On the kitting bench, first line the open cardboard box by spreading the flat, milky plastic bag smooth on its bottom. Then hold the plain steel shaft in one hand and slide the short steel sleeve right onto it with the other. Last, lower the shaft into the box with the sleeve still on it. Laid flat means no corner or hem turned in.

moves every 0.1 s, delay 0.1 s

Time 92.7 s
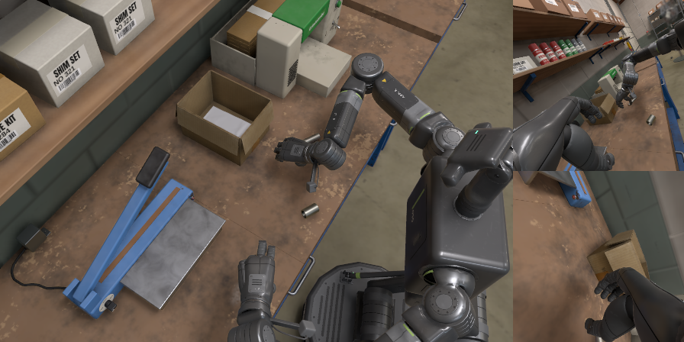C557 R535797455508593535408493540044t515517625i521576625m504576626r487577622l473578610e592743498 L511743345513587547504547412060t515491624i524416626m506415625r490460566l478461560e544771276

R519496533493517507500 L517521532494493492500t501483499i499510500m500509499r500500497l501500497
R519498533492517506500 L517522532494493492500t500495500i500502500m500503500r500500499l500500499
R519501533492517506500 L517521532494492492500t500503500i500498500m500499500r500500501
R519504533492517506500 L518521533494492492500l500500501
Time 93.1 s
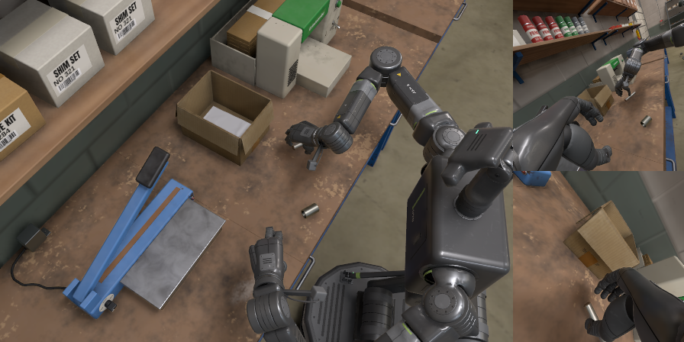C557 R542797468506597523422490561044t515517625i521576625m504576626r487577622l473578610e607744505 L518752358519590540518537409048t515483624i523420626m506420625r490460565l478461559e545775277

R519506532493517507500 L518521532494493492500
R519506532493517507500 L518521532494493492500
R518507529493516506500 L517521531494492492500
R516509526494514505500 L517521532494492492500
